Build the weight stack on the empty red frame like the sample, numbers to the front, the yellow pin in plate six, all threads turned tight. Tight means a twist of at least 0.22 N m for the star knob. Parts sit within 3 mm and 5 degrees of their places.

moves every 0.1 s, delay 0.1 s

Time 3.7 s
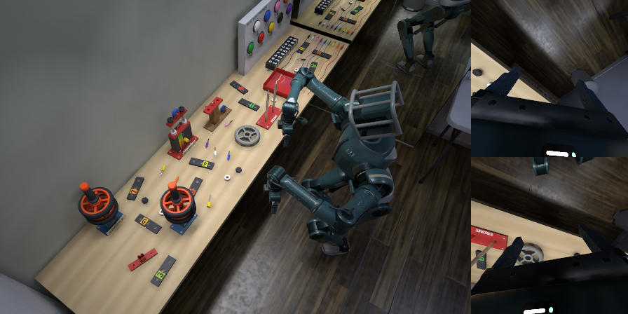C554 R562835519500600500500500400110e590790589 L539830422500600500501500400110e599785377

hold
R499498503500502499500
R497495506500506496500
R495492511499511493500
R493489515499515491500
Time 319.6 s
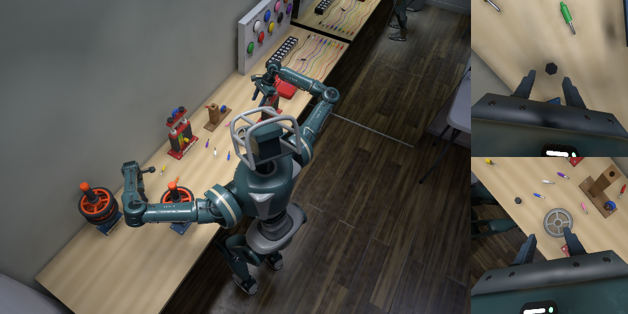C554 R526808556464591480452500588054e610774531 L379859450500600502527502404054e404779383

hold
hold
hold
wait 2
L500508499
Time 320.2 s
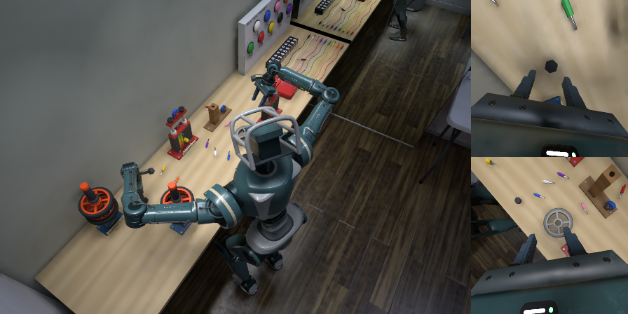C554 R526808556464591480452500588054e610774531 L378859450499600502527502404054e404779383

L500517498
L500525497
L499529497
L500528498
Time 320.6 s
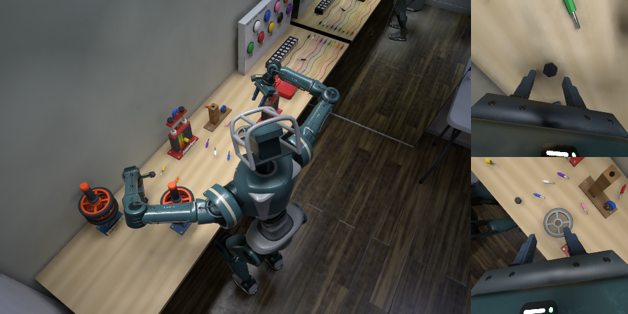C554 R526808556464591480452500588054e610774531 L378869449499600502527502404054e404783384

L500523499
L500516500
L500510500
L500505500
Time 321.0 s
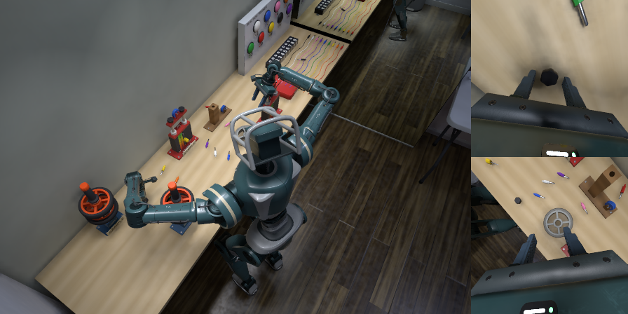C554 R526808556464591480452500588054e610774531 L378877449499600502527502404054e403787386

hold
hold
L500500500500500500464
hold
L500501500
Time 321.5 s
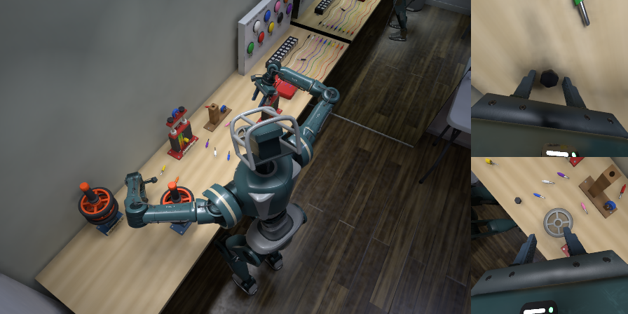C554 R526808556464591480452500588054e610774531 L378877449499600502527502404051e403787386

L500501500500500500460
L500500500500500500466
R499501499 L500499500
R497505495500502499500 L500493500
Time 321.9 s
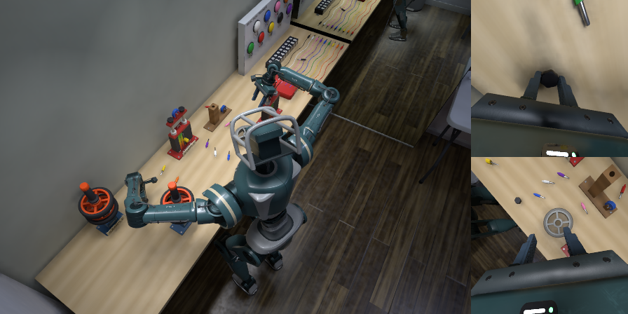C554 R526808556464591480452500588054e610774531 L378877449499600502527502404033e403787386

R495510489501504498500 L500485500e501491495
R492517481502506497500 L501478501500499500500e501489494
R489524474502508496500 L504472502500498500500e501488494
R486530468502511494500 L510466506500495500500e502485493
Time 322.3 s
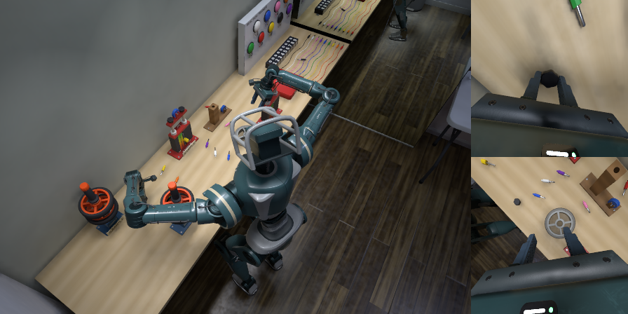C554 R523812551465592483457500590054e610774530 L379871449499600502528502404033e404784385

R484532465502513493500 L516462509500493500500e502484495
R484533464502514492500e485494509 L522458513500491499500e501484499
R484533463502515492500 L526455515500490499500e502482503
R484534463501516492500 L529454516499489500500e503480505
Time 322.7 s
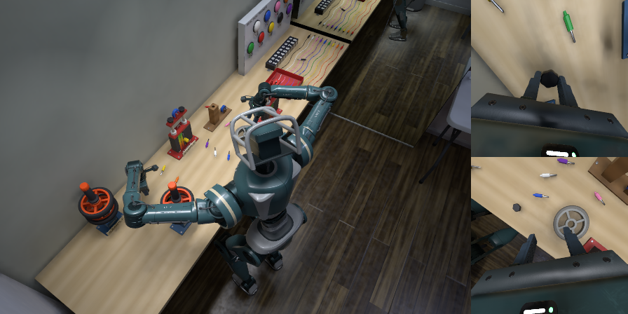C554 R516828534474596494477500597054e604772534 L387852454499600502539502408033e405775383

R485533464501516492500 L530454516500489500500e503481508
R485533463500516491500 L531456517500489500500e504479510
R484533462500516491500 L532456517500488500500
R484533463500515492500 L533457518500488500500
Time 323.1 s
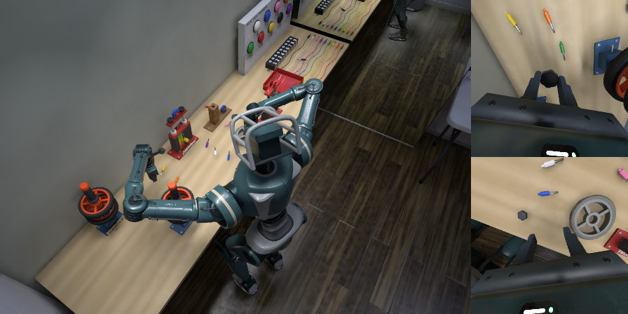C554 R509843517487599500501500600054e581764541 L400832462498600502555503416033e406766387

R485532463499514493500 L534459519500489499500
R486528467499511495500 L532462519500490499500
R488522473499509496500 L529465520500491500500
R492516481499507497500 L524472519500493500500e510480521
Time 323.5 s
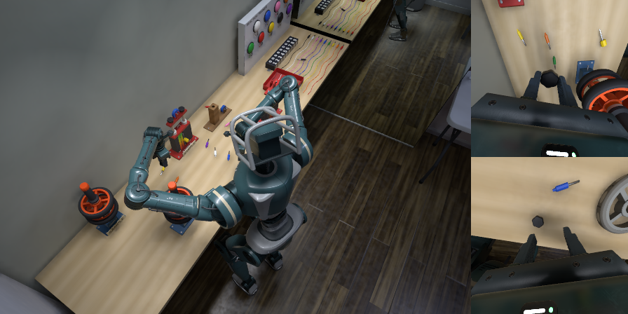C554 R503856501497600501519500598054e555767542 L414814470499600502568502426033e409757396

R495511488499504499500 L519478516500495500500
R498505494 L513485512500497500500
L508490508500498500500
L504495504
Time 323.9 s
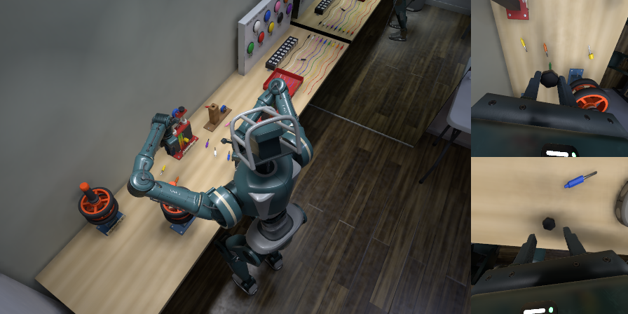C554 R501860496499600500524500597054e550768542 L422805477498600501573502431033e413752402

hold
R500500501500500499500
hold
hold
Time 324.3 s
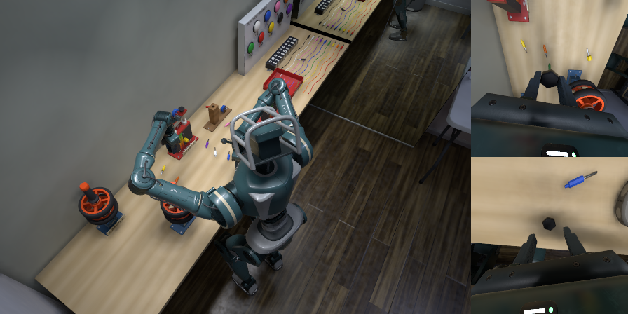C554 R501860497500600500524500597054e550768542 L422804477498600502573502432033e413752402

hold
hold
L499500501
hold
hold
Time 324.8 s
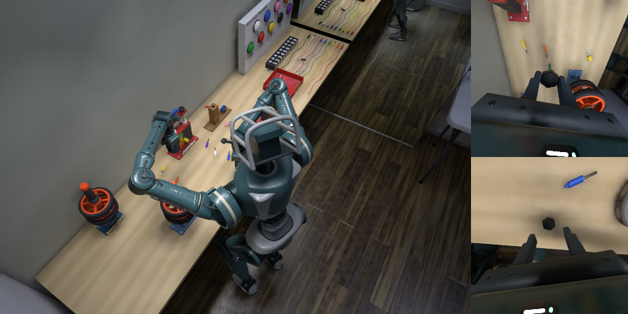C554 R501860497500600500524500597054e550768542 L422804478498600502573502432033e413752402

hold
R500508499
R500516499
R501524499
R501527499
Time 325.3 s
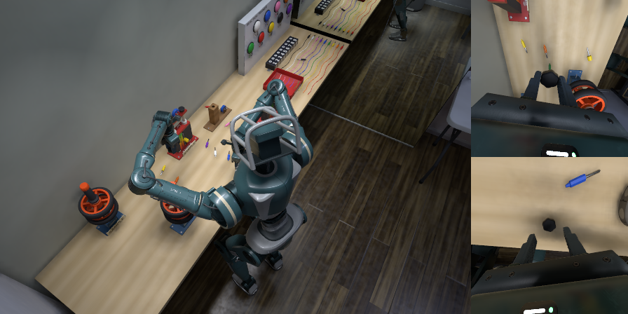C554 R502864496500600500524500597054e548771542 L422804478498600502573502432033e413752402

R500525499
R499521500
R500515500e500517502
R500510500e504516503
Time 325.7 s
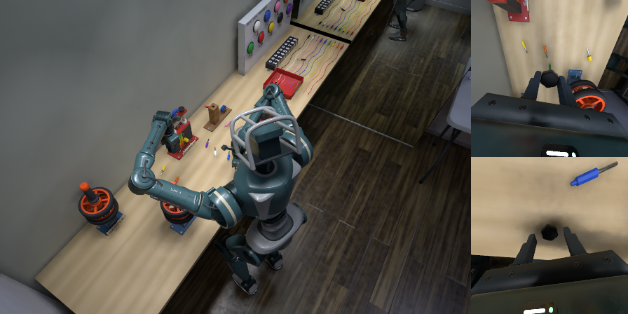C554 R502875496500600500524500597054e545780542 L422804478498600502573502432033e413752402

L500500500
R500501500
hold
hold
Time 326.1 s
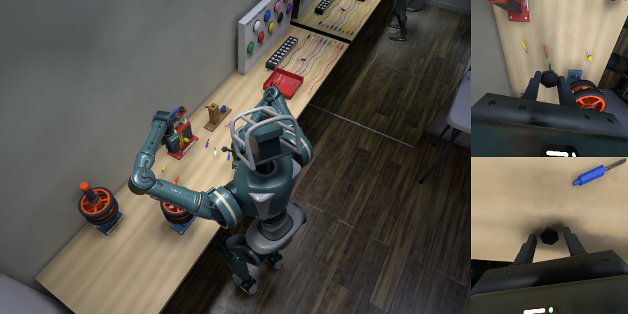C554 R502877496500600500524500597054e546782543 L422805478498600502573502432033e413752402

R500500500499500500464
R500501500
hold
R500500500500500500460
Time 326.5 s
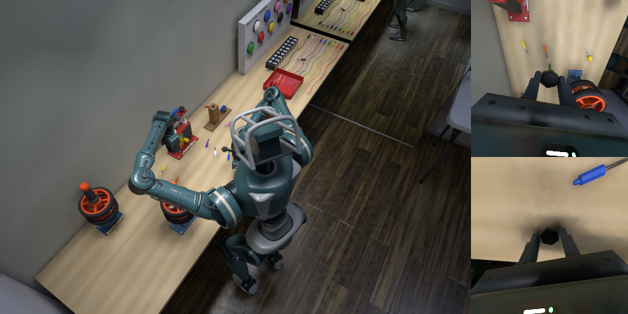C554 R502878496500600499524501597034e546783543 L422805478498600502573502432033e413752402

R500500500
R500499500
R500492500
R500484500
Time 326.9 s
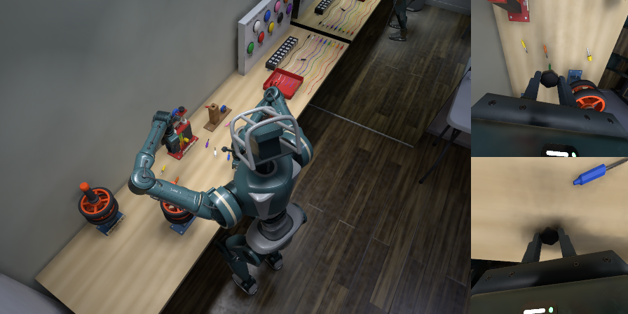C554 R502876496500600499524501597033e547782543 L422805478498600502573502432033e413752402

R500477501
R499471503500499500500
R497465507
R495458513e516473497
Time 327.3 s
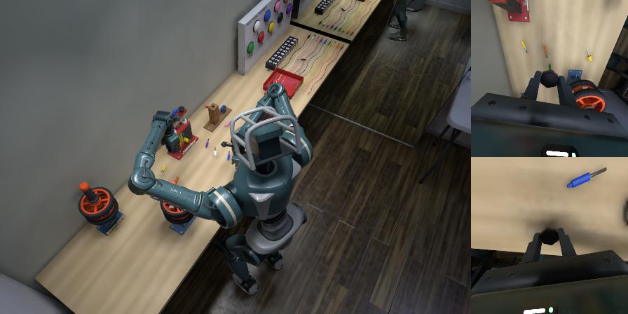C554 R501863498500600499523501597033e551774543 L422805478498600502573502432033e413752402

R493453520500499500500
R491450525
R490451528500499500500
R489452532
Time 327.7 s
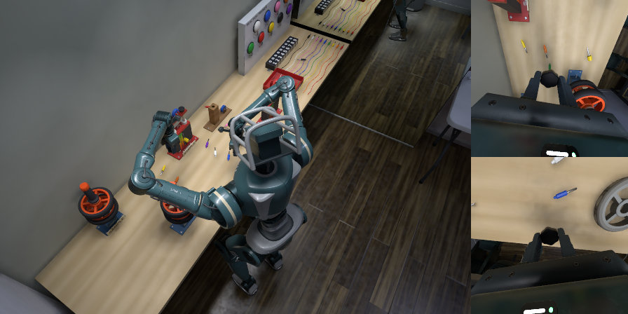C554 R497842508499600499522501598033e561764542 L422805478498600502573502432033e413752402

R488453534500499500500
R488454535500498500500e507486495
R488457536e502487495
R488458537500499500500e498489495
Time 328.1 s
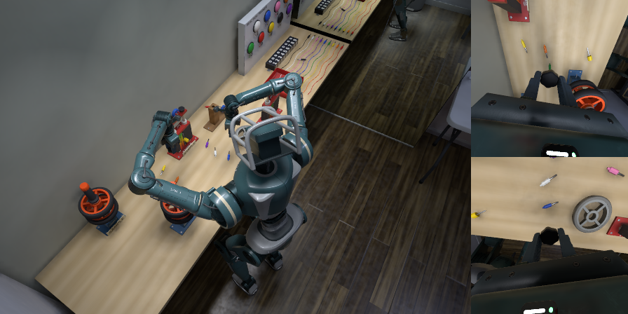C554 R491821524499600499520501598033e565758540 L422804478498600502573502432033e413752402

R488461537
R488464535500499500500
R489470530
R491476524
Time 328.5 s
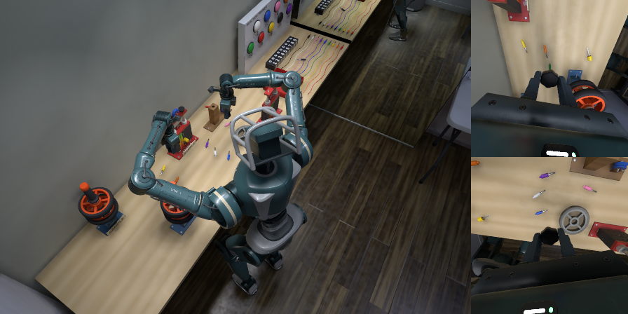C554 R486806539499600498519502598033e562755538 L422805478498600502573502432033e413752402

R494483517
R496489511501499500500
R498495505
hold
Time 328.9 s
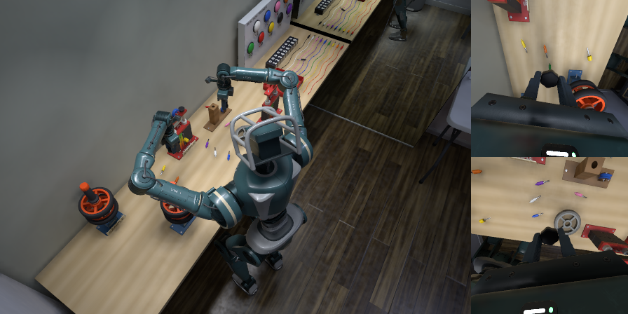C554 R484800544499600499518501598033e559754537 L422805478498600502573502432033e413752402

hold
hold
B500498500
B501496500
B502493500
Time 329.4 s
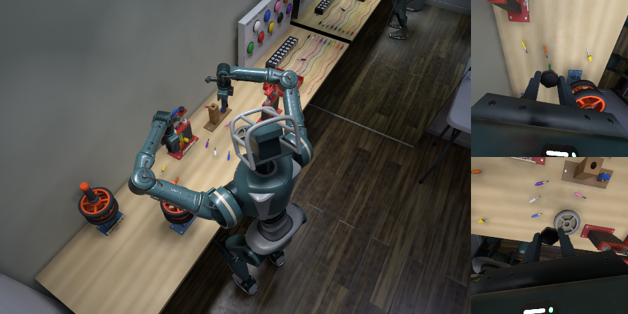C554 R485800545499600499518501598033e560754538 L422805478498600502573502432033e413752403

B503490500
B503487500
B504485500
B505482500
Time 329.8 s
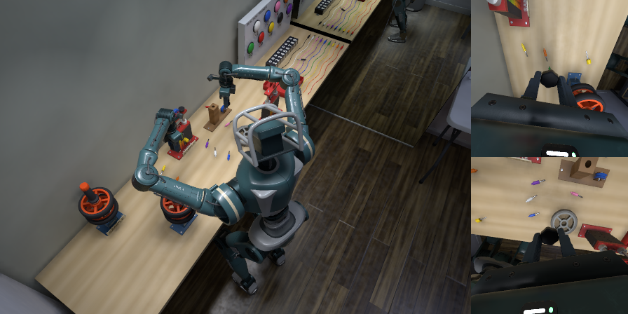C554 R488800550499600499518501598033e563754543 L426805483498600502573502432033e416752408

B505480500
B506477500
B507475500
B507473500
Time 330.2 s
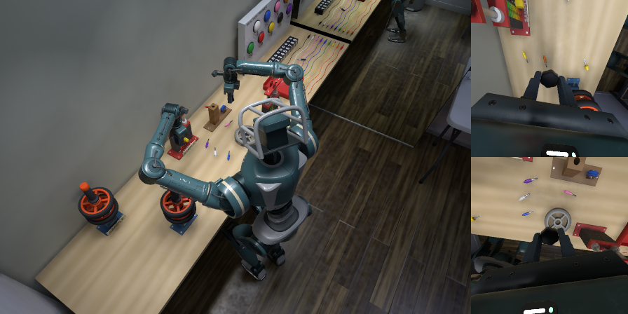C554 R493800558499600499518501598033e568754551 L431804491498600502573502432033e422752416

B507471500
B508469500
B509467500
B509466500
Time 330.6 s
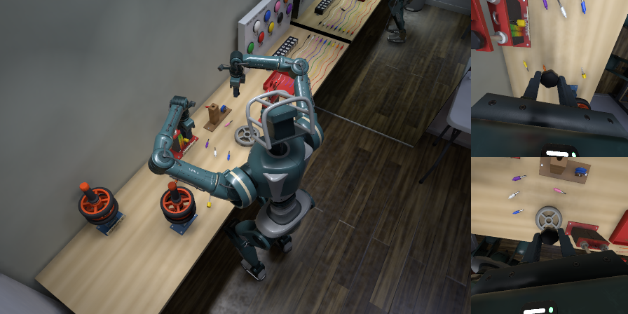C554 R501800570499600499518501598033e576754563 L439805503498600502573502432033e430752428

B509465500
R500500500 B509463500
B510463500
B510462500
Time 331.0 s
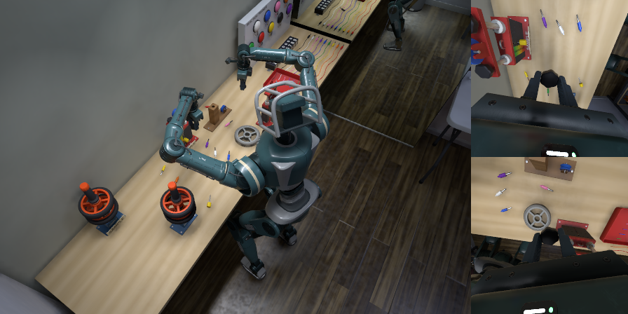C554 R510800584499600499518501598033e585754577 L448804517498600502573502432033e439752442

B510461500
B510461500
B510462500
B510461500
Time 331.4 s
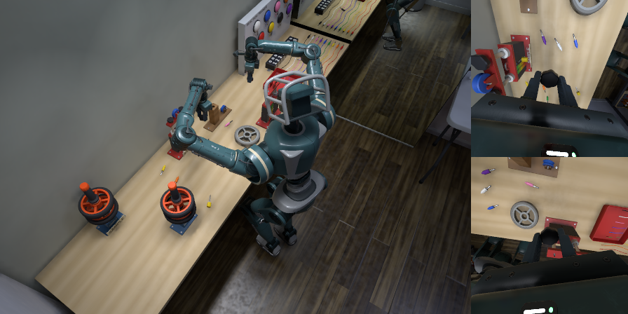C554 R520800599499600499518501598033e595754592 L458805532498600502573502432033e449752457

B510461500
B510462500
B510463500
B510464500
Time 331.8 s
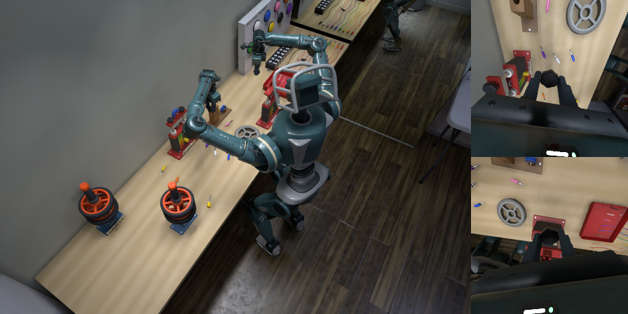C554 R530800614499600499518501598033e605754606 L468805547498600502573502432033e459752471

B509465500
B509466500
B508468500
B508469500
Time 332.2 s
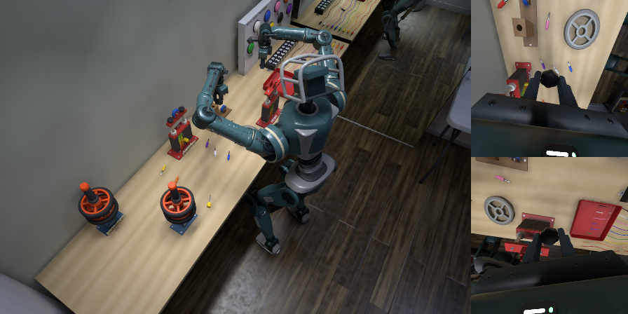C554 R538800627499600499518501598033e613754619 L476805560498600502573502432033e467752484

B508471500
B507474500
B506476500
B506477500
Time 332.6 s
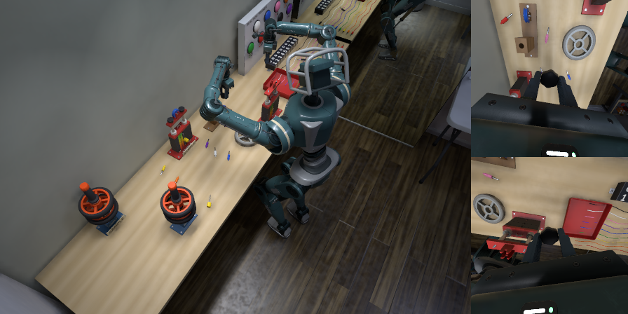C554 R545800637499600499518501598033e620754630 L483805570498600502573502432033e474752495

B505480500
B504482500
B504485500
B503488500
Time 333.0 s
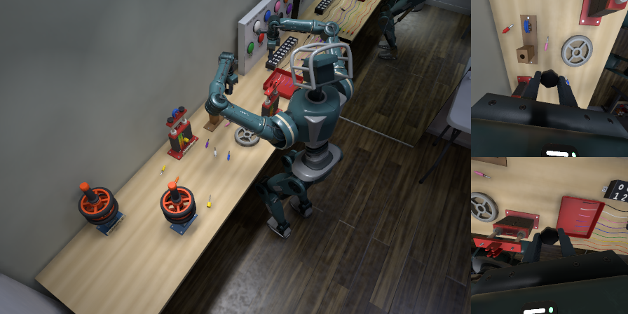C554 R550800643499600499518501598033e624754635 L488805576498600502573502432033e478752500

B503491500
B502494500
B501497500
hold
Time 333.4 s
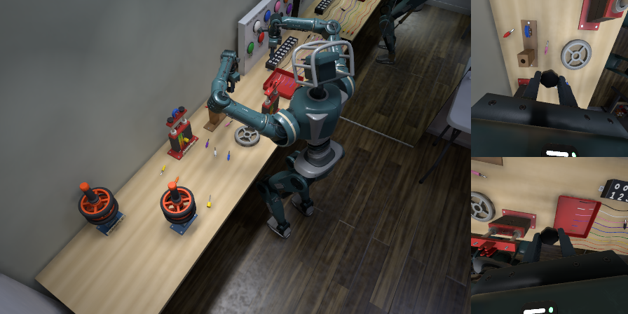C554 R552800647499600499518501598033e626754639 L490805580498600502573502432033e480752504

hold
hold
hold
L507500501500501500500
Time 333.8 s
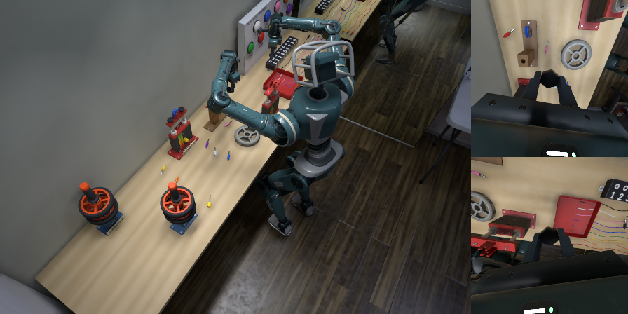C554 R551800646499600499518501598033e626754639 L489805579498600502573502432033e480752504

L514500501500502500500
L522501502500504500500
L529501503500506500500
L537501504500507500500
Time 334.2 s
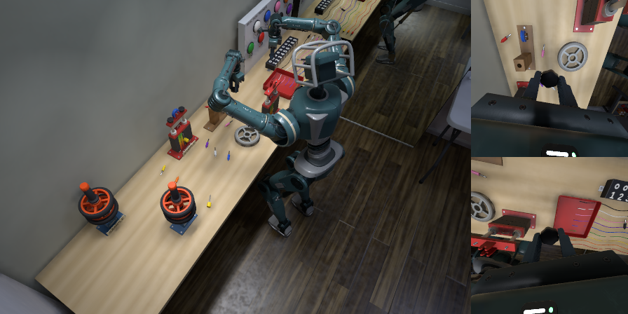C554 R551800646500600499518501598033e626754639 L499805581498600502569503427033e481751507

L544501504500509499500
L549502505500511499500e511490519
L550503505500511500500
L548502504500510500500
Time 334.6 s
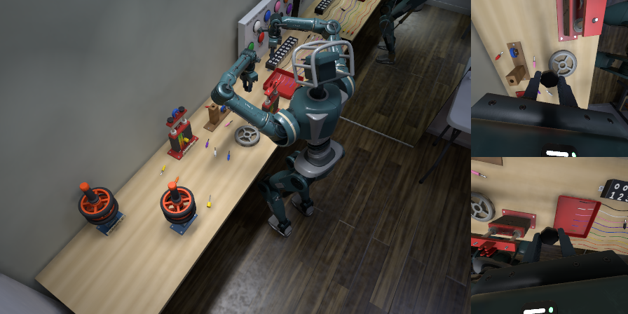C554 R551800646500600499518501598033e626754639 L517805583499600502559502419033e484748513

L543501504500509499500
L535501504500507499500
L528501503500506499500
L520501502501504500500
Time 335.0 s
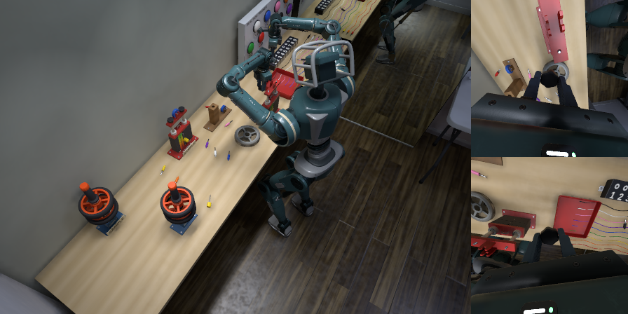C554 R551800646500600499518501598033e626754639 L536806585500600502547502412033e491745524

L513501501501502500500
L506500500
L502500500
L500500500
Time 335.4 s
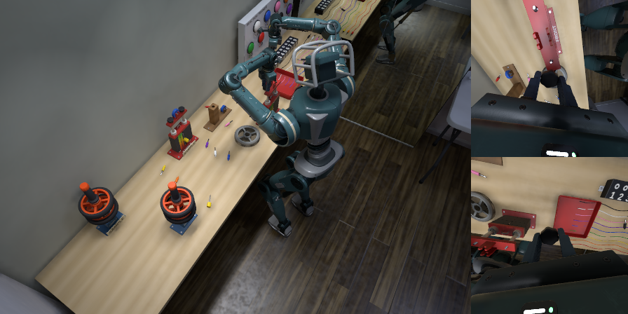C554 R551800646499600499518501598033e626754639 L540806585500600503545503411033e493744526

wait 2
L501501501
L503502503
L505502503499500500500
L505502503
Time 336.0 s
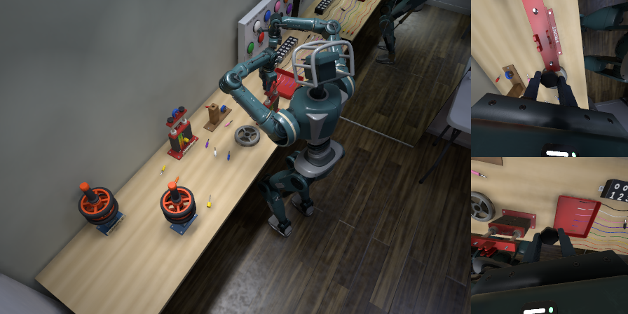C554 R551800646499600499518501598033e626754639 L541807586500600502545502411033e493744527

L504502503
L504502503
L504503502
L504503502
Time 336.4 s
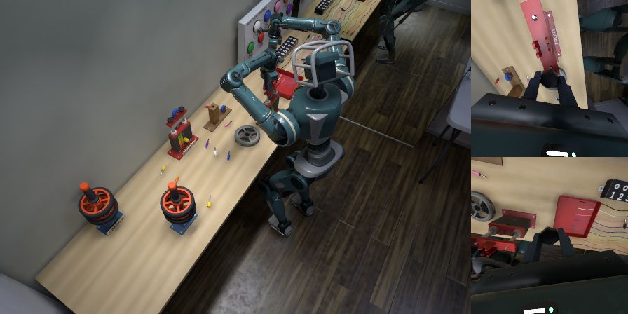C554 R551800646499600499518501598033e626754639 L543808587500600502545502411033e494745529

L504503502
L504503503500500499500
L503504502
L502505501
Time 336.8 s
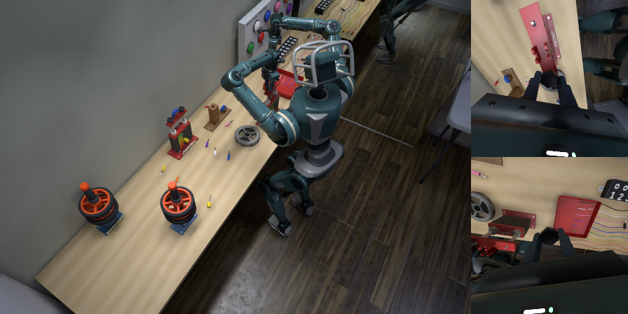C554 R551800646499600499518501598033e626754639 L544809588501600502545501411033e495745531

L501505500
L500505500e502499500
L500506500
L500506500
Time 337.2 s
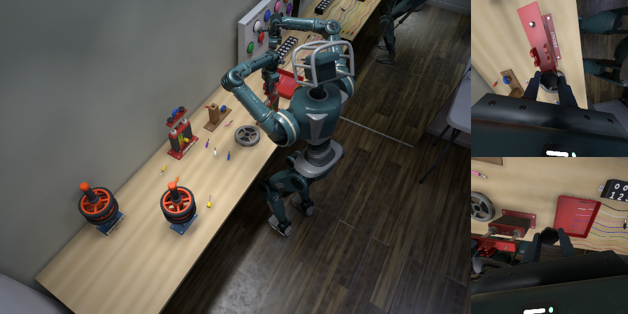C554 R551800646500600499518501598033e626754639 L544812588500600502545501411033e495745531

L500507500
L500500500
hold
hold
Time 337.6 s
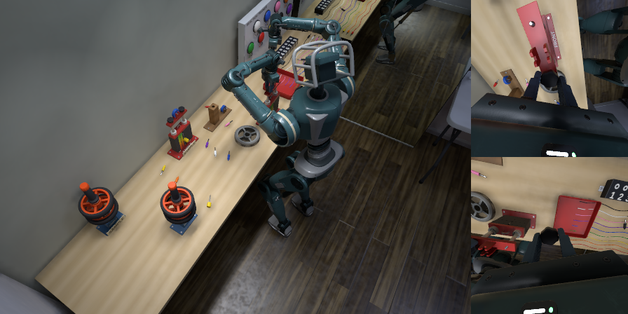C554 R551801647499600499518501598033e626754639 L544812588500600502545502411033e495745531

hold
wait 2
L500500500500500500504
hold
L500500500499502500500
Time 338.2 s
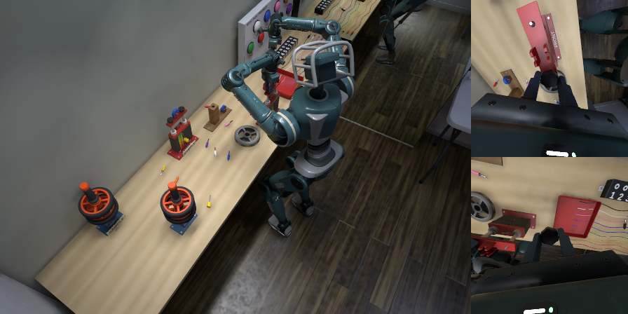C554 R551800646499600499518501598033e626754639 L544812588500600502545502411033e495745531

L500500500499511500500
L500500500500523500500
L500500500500537500500
L500500500500547501500e495512505
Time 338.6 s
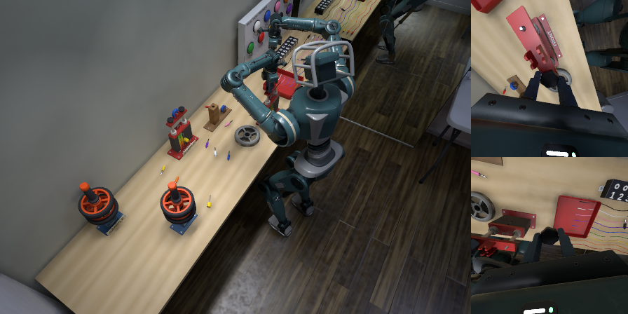C554 R551800646499600499518501598033e626754639 L544812588500600502513502401033e494749532

L500500500500552501500
L500500500500553501500
L500500501499553501500e496513505
L500500501499552501500
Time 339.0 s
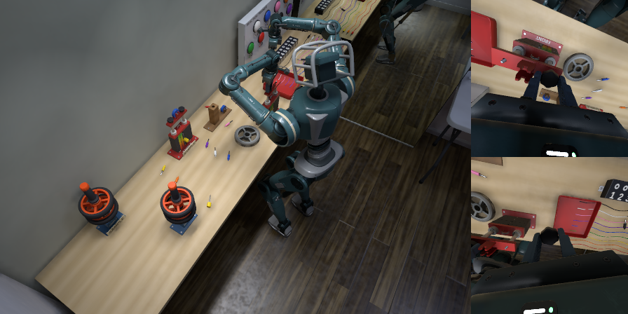C554 R551800646499600499518501598033e626754639 L544812588500600502446502416033e491754534

L500500501500552501500
L500500501500552501500e496512504
L500500501500553501500
L500499501500553501500
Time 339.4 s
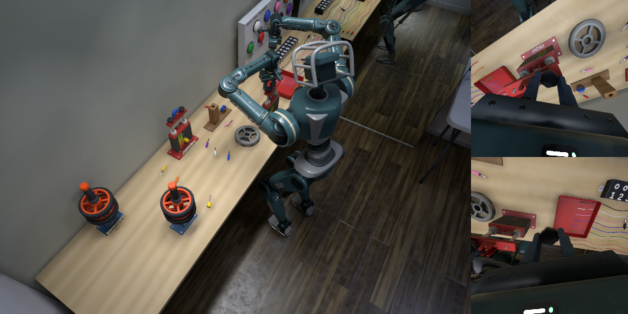C554 R551800646499600499518501598033e626754639 L544812588500600502402501479033e490759536

L500499501500553501500e499508503
L500499501500553501500
L500499501500553501500
L501499501501553501500
